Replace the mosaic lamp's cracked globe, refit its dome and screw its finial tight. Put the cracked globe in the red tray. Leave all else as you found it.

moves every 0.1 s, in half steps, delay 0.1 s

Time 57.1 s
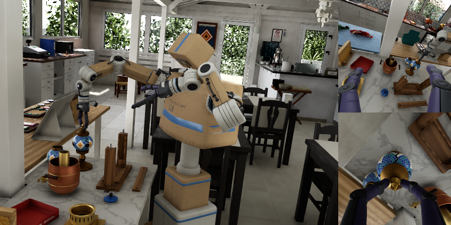C513 R390638711501600500570499429019t500483645i500518646e431550742 L475567595413540530516465592126t500575646i500426647e559565535

R504498502500388500500e498502495
R504498502500392500500
R503496499500390500500e499500493
R503494499500390500500
R504494502499390502500e499502497
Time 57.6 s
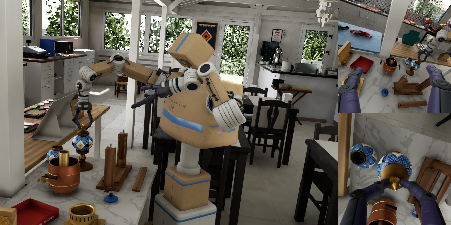C513 R390638710501600500597499523019t500483645i500518646e430549741 L475567595413540530516465592126t500575646i500426647e559565535

R503494499499390502500
R504494502500390500500e498502495
R504494500500390500500
R504496500500388500500e497504496
R503494499500390500500
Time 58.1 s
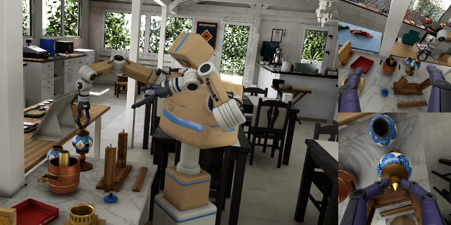C513 R390637711500600501533499595019t500483645i500518646e431549742 L475567595413540530516465592126t500575646i500426647e559565535

R502494501500388500500
R502494501499388502500e499500497
R504494502500398500500
R504486502500436500500
R504478500500476500500
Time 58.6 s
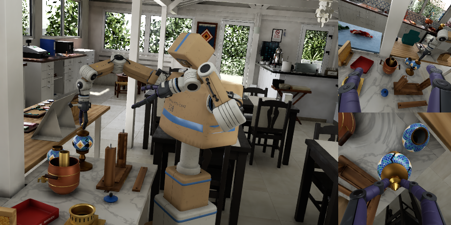C513 R390637710500600500439499579019t500483645i500518646e431548742 L475567595413540530516465592126t500575646i500426647e559565535

R504482500500496500500
hold
hold
hold
R502486501500520500500
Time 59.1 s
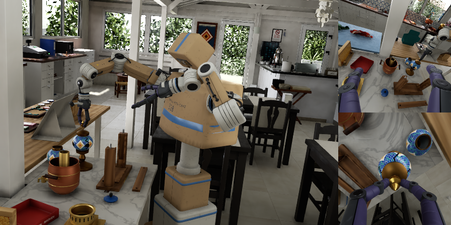C513 R390634710500600500430500572019t500483645i500518646e431546742 L475567595413540530516465592126t500575646i500426647e559565535

R504476502500544500500
R511474510500572500500
R517478519500590500500
R527486531500600500500
R534496541500600500500
